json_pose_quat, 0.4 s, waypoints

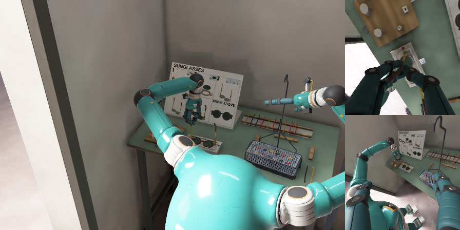R 335 -29 483, 23 78 -58, 78 -51 -37, 126, tips 0 -75 146, 12 74 147, -12 74 147. L 435 457 133, -11 3 -99, 95 -29 -11, 0, tips 0 5 144, 12 -9 146, -12 1 143. Base. Camera -856 -442 1312, 64 50 -58, 60 -80 -3
{"right": {"position": [0.335, -0.029, 0.483], "rotation": [0.352, -0.817, -0.351, -0.292], "gripper": 0.126, "thumb": [0.000, -0.075, 0.146], "index": [0.012, 0.074, 0.147], "middle": [-0.012, 0.074, 0.147]}, "left": {"position": [0.435, 0.457, 0.133], "rotation": [0.044, -0.803, -0.594, 0.035], "gripper": 0.000, "thumb": [0.000, 0.005, 0.144], "index": [0.012, -0.009, 0.146], "middle": [-0.012, 0.001, 0.143]}, "base": [0.000, 0.000, 0.000]}

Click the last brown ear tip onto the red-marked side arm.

{"left": {"position": [0.434, 0.457, 0.136], "rotation": [0.043, -0.803, -0.593, 0.036], "thumb": [0.000, -0.017, 0.131], "index": [0.012, 0.016, 0.132], "middle": [-0.012, 0.012, 0.136]}}
